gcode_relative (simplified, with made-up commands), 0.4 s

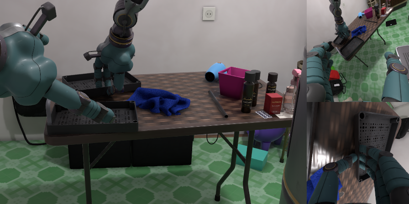R 975 -256 40, 44 -17 -88, 81 -34 48, 0, tips 0 -16 231, 37 12 234, 0 12 234, -37 12 234. L 605 216 263, 31 -83 -45, -90 -10 -43, 202, tips 0 120 232, 37 -117 234, 0 -117 234, -37 -117 234. Camera -8 657 511, 59 -71 -37, -77 -64 1

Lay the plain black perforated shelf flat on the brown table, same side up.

T1 G91 G1 X0.9 Y-0.7 Z-7.8 A0.2 B1.7 C0.0 S0.0
